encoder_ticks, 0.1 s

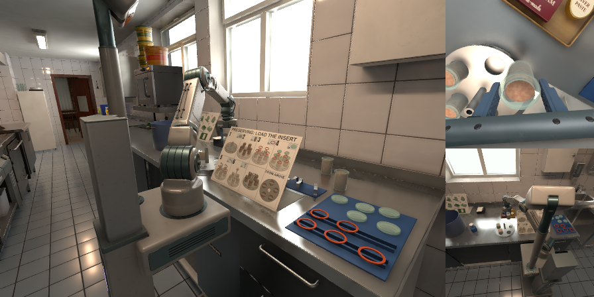R joints -44 38 -15 76 10 68 -6, 548 342 167, 0 -1 -100, 57 -82 0, 58. Torso joints 564. Base. Camera -233 -610 429, 59 76 -25, 79 -62 -3
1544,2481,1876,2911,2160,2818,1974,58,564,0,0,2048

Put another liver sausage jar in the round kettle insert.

1507,2498,1899,2915,2154,2799,1980,50,564,0,0,2048
